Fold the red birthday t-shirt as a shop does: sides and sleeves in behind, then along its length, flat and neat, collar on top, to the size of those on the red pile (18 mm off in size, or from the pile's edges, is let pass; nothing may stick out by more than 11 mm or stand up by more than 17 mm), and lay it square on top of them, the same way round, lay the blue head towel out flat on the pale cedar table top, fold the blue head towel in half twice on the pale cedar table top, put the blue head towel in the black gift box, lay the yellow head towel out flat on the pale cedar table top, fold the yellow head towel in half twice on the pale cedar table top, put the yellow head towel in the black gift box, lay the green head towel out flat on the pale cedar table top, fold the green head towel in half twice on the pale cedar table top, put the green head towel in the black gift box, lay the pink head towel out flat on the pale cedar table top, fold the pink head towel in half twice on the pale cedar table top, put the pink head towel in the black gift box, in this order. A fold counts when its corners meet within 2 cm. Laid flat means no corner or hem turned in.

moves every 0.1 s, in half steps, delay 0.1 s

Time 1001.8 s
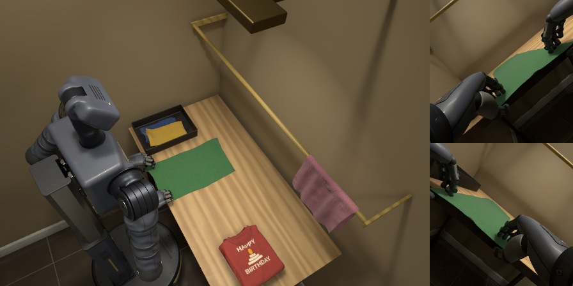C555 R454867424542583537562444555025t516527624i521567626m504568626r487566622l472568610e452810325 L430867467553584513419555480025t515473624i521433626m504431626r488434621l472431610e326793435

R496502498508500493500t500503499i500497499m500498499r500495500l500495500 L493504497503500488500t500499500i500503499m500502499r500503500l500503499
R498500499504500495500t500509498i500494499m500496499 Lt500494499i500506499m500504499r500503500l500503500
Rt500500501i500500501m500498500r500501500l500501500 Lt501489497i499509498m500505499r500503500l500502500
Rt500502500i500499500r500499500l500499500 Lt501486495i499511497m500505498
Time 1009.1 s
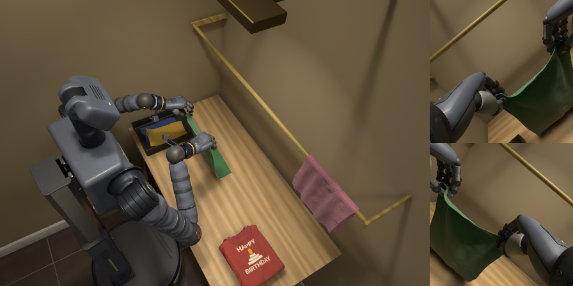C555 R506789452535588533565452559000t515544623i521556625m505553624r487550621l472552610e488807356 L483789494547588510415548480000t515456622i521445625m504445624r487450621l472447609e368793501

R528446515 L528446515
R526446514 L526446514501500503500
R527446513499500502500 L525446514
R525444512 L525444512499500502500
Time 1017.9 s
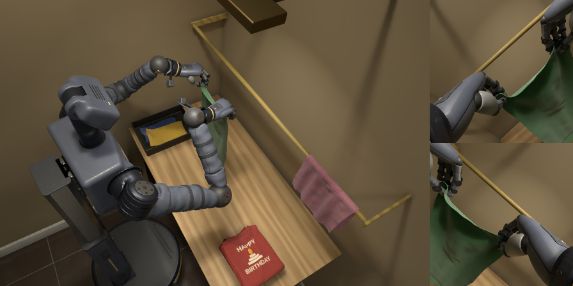C555 R522750460532590530566456561000t515544622i521556625m505553624r487550621l472552610e516776382 L500750503543590510412544480000t515456622i521445625m504445624r487450621l472447609e404773515

hold
hold
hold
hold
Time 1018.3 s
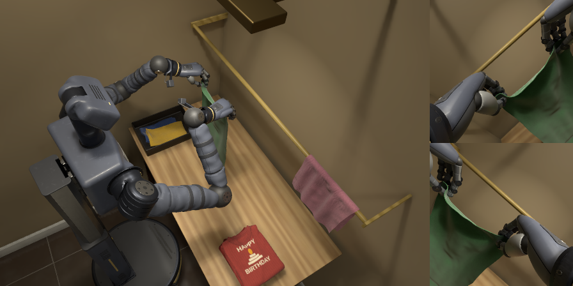C555 R522750460532590530566456561000t515544622i521556625m505553624r487550621l472552610e516776382 L500750503543590510412544480000t515456622i521445625m504445624r487450621l472447609e404773515

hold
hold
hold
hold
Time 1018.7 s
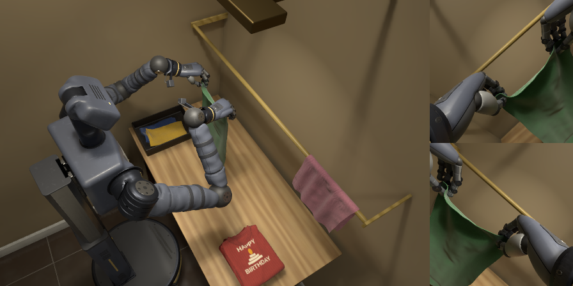C555 R522750460532590530566456561000t515544622i521556625m505553624r487550621l472552610e516776382 L500750503543590510412544480000t515456622i521445625m504445624r487450621l472447609e404773515

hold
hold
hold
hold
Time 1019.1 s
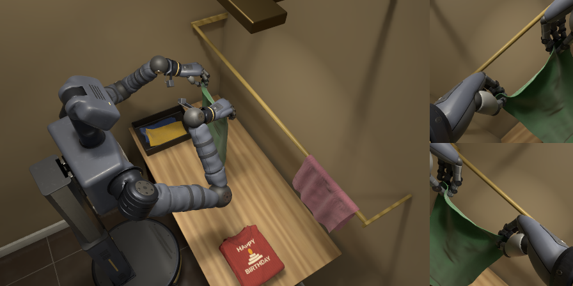C555 R522750460532590530566456561000t515544622i521556625m505553624r487550621l472552610e516776382 L500750503543590510412544480000t515456622i521445625m504445624r487450621l472447609e404773515

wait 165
R500500500504500497500 L500500500502500496500
R502502501504500495500 L502502501501500494500
R504504500506500492500 L504504502501500489500
R506506501510500489500 L504504502502500486500
R507508503513500486500 L506508505504500482500
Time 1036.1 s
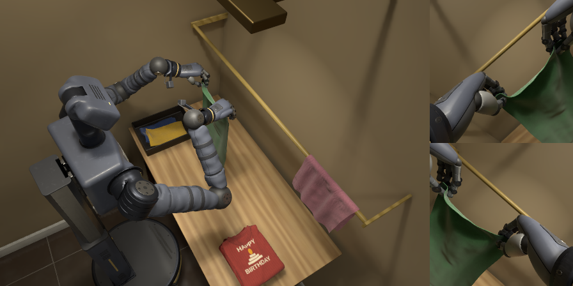C555 R522750461535588532565452560000t515544622i521556625m505553624r487550621l472552610e516777380 L500750503547588510414548480000t515456622i521445625m504445624r487450621l472447609e403775514

R511510505514500484500 L510510507505500480500
R513510506514500484500 L514510509506500478500
R516510508517500483500 L515510509506500478500
R520512509517500483500 L518512508504500478500
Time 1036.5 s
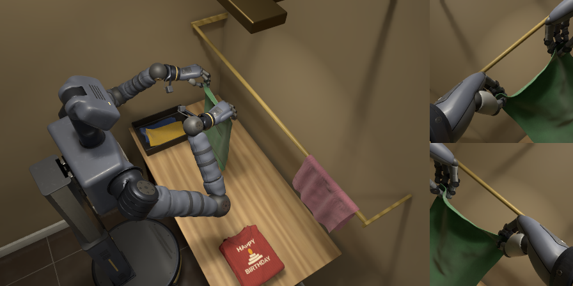C555 R525752462544580540559440555000t515544623i521556625m505553624r487550621l472552610e515782374 L503752504558580513422560482000t515456622i521445625m504445624r487450621l472447609e398781512

R524514511514500484500 L522512510504500478500
R527514513514500484500 L526514514506500478500
R531516514517500483500 L531516519506500478500
R536516517517500483500 L535516519504500478500
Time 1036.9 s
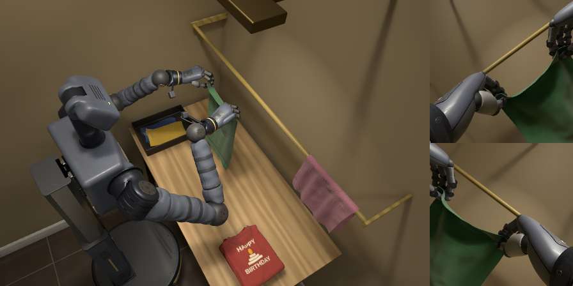C555 R530754465553569549551428547000t515544623i521556625m505553624r487550621l472552610e512786367 L508754507570569516432572485000t515456622i521445625m504445624r487450621l472447609e395788507

R537514520515500483500e493512477 L537514520504500478500
R538512518513500486500t502512495 L537510520504498482500
R538508518510498489500 L537508520504498486500
R539504520508500493500 L539506520502500490500
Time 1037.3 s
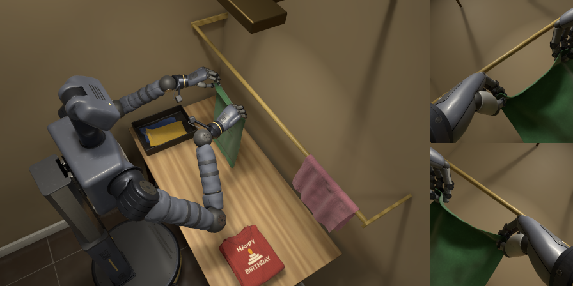C555 R539757469561556556541417538000t515544623i521555625m505553624r487550621l472552610e510789362 L517757512581556518445583487000t515456622i521445625m504445624r487450621l472447609e398793501

R541502521504500495500 L541504521502500492500
R543502522504500497500 L543502522
R545502521504500497500 L543502522502500496500
R543502522504500497500e509490513 L543502522502500496500
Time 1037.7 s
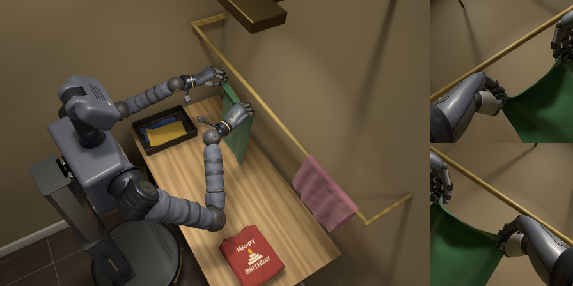C555 R549757474562552558538415536000t515544623i521555625m505553624r487550621l472552610e511789365 L526757517583552519449585488000t515456622i521445625m504445624r487450621l472447609e404791501

R541500521504500497500 L543500522
R543500522 L543498522499500497500
R543500522501500498500 L543500522
R543500522 L543500522501500498500
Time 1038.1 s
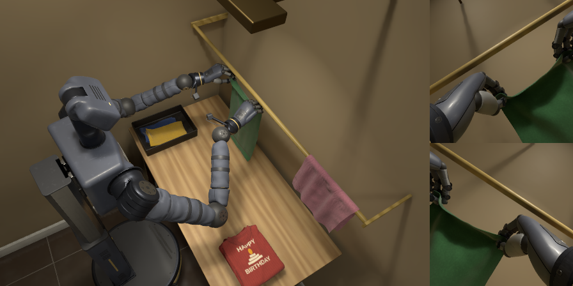C555 R558758479563551559537414534000t515544623i521555625m505553624r487550621l472552610e513786368 L536758522584551519451586489000t515456622i521445625m504445624r487450621l472447609e412786502

R541498521 L541498521
R537498520 L537500520
R534498516 L534500516
R531500514 L530498516
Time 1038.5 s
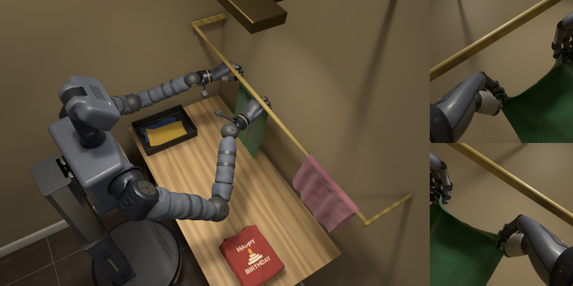C555 R566758483563550559537414534000t515544623i521555625m505553624r487550621l472552610e514784372 L543758526584550519451587489000t515456622i521445625m504445624r487450621l472447609e417782504

R526498514e506486511 L526498514
R521500512e507486510 L521500512
R516500508 L516500508
R513500506 L513500506
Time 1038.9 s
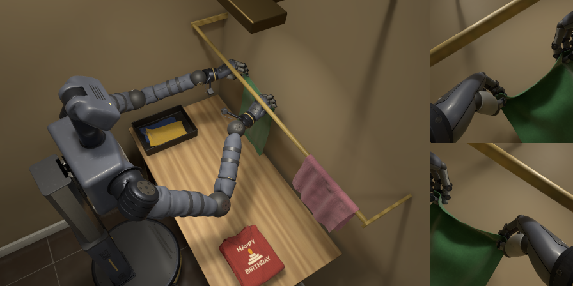C555 R572758486563550559537413534000t515544623i521555625m505553624r487550621l472552610e515781375 L549758529585550519451587489000t515456622i521445625m504445624r487450621l472447609e421777505

R509498504 L509500504
hold
R502500501 L502498501
hold
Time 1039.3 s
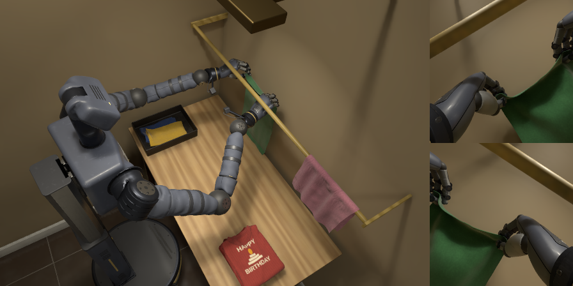C555 R574758488563550559537413534000t515544623i521555625m505553624r487550621l472552610e515780376 L551758530585550519451587489000t515456622i521445625m504445624r487450621l472447609e423775505

hold
hold
hold
hold
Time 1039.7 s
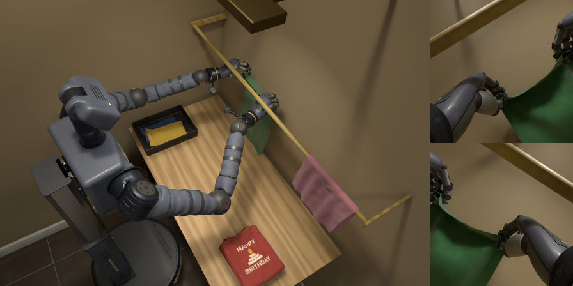C555 R574758488563550559537413534000t515544623i521555625m505553624r487550621l472552610e515780377 L552757530585550519451587489000t515456622i521445625m504445624r487450621l472447609e423774505

L498500499
hold
hold
hold
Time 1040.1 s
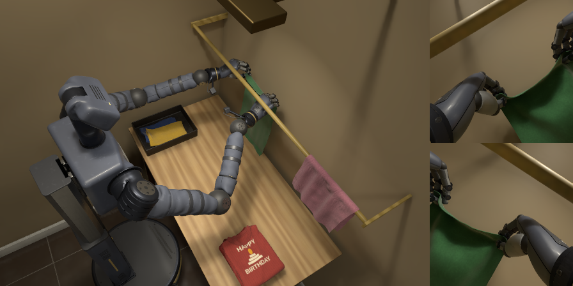C555 R574758488563550559537413534000t515544623i521555625m505553624r487550621l472552610e515780377 L551758530585550519451587489000t515456622i521445625m504445624r487450621l472447609e423775505

hold
hold
hold
hold
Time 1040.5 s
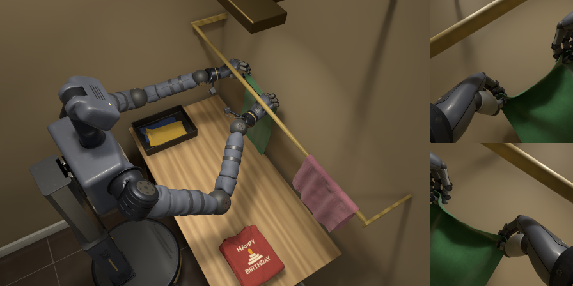C555 R574758488563550559537413534000t515544623i521555625m505553624r487550621l472552610e515780377 L551758530585550519451587489000t515456622i521445625m504445624r487450621l472447609e423775505

hold
hold
hold
hold
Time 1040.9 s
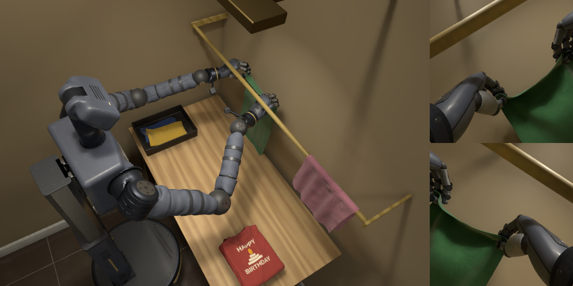C555 R574758488563550559537413534000t515544623i521555625m505553624r487550621l472552610e515780377 L551758530585550519451587489000t515456622i521445625m504445624r487450621l472447609e423775505

hold
hold
hold
hold
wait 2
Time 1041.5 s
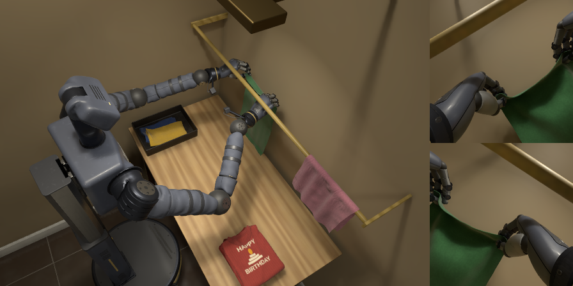C555 R574758488563550559537413534000t515544623i521555625m505553624r487550621l472552610e515780377 L551757530585550519451587489000t515456622i521445625m504445624r487450621l472447609e423775505

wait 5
R447520471 L446522473
R392540443 L391542445
R372552434499500502500e457568427 L370552437499500502500
R384554441496500503500e459552437 L384550441500500504500
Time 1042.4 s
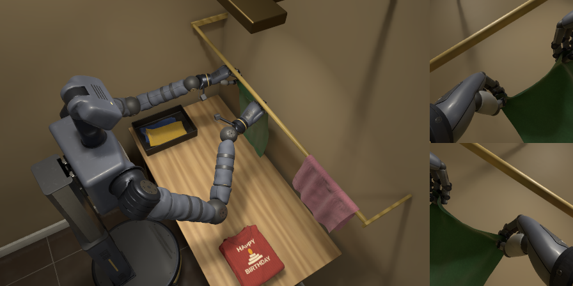C555 R557765478563551559537414534000t515544623i521555625m505553624r487550621l472552610e509790366 L534765521584551519451586489000t515456622i521445625m504445624r487450621l472447609e408791500

R402578450493500506500e452550442 L402576450498500510500
R416602457491500509500e445550443 L416602457496500514500
R416612457490500513500e440546443 L418612458495500515500
R409606453487500514500e439540445 L412606452497500516500
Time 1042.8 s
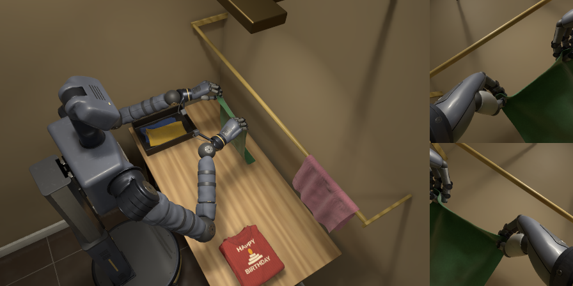C555 R540781469561556556541417538000t515544623i521555625m505553624r487550621l472552610e501798357 L517781512580557518445582487000t515456622i521445625m504445624r487450621l472447609e393800493

R402598450487500514500e439534447 L405598449496500518500
R400592449487500514500e438530449 L401592447496500518500
R402592450487500514500e436526448 L402592450495500520500
R403592453487500514500e435520450 L405594449495502520500
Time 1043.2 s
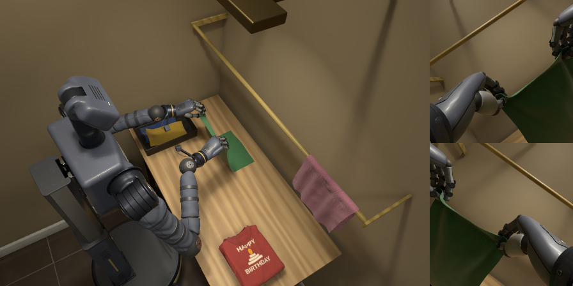C555 R516805457553568550550427547000t515544623i521555625m505553624r487550621l472552610e485807342 L494805500571568516434573484000t515456622i521445625m504445624r487450621l472447609e366807480

R406592452487500514500e436514453 L406594450495502520500
R409592453487500514500e439510456 L408592451496500518500
R411590454487500514500e442508460 L412592452496500518500
R413590455486500516500e444504465 L416592454495500520500
